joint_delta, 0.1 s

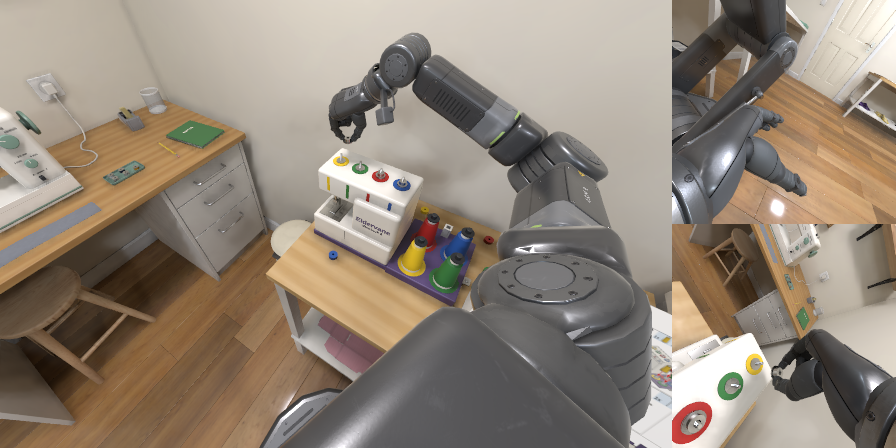R joints 54 71 -36 98 78 -69 -28, 506 -426 1064, 22 -26 -94, 76 65 0, 6, tips 15 31 124, 16 59 125, 6 45 64, -10 43 56, -22 41 52. L joints -2 18 -26 32 41 -94 -107, -82 334 539, -77 44 -47, 51 86 -3, 96, tips 15 12 123, 21 -106 124, 4 -106 125, -13 -107 122, -28 -104 102. Torso joints 330. Base. Head -37 49. Camera 60 -49 1418, 51 -40 -76, -61 -80 1

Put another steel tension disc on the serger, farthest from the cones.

R505488484545398482659494t500506498i501493498m500500501r500500501l500500500 B500500500
